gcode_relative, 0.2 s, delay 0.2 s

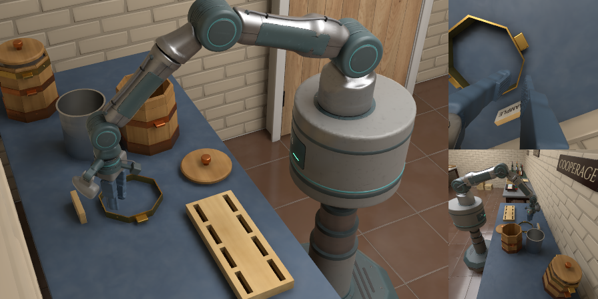R 700 129 70, 1 0 -100, 50 87 0, 23. Base. Camera 594 1375 1247, -12 -77 -63, -99 16 -1

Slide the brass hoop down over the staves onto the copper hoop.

G91 G1 X0.2 Y0.1 Z-1.0 A-0.1 B0.0 C0.2 S22.7
